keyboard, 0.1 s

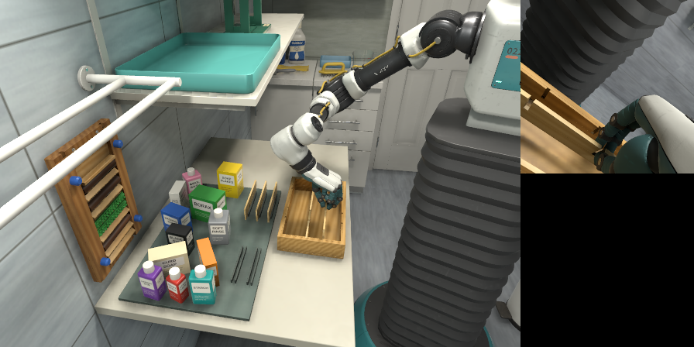R 175 610 796, 5 100 -3, 98 -5 -18, 0, tips 15 38 124, 24 54 125, 7 54 125, -10 43 56, -22 42 51. Base. Camera 696, -1 54 84, 100 2 0

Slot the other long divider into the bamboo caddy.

> f4 x1
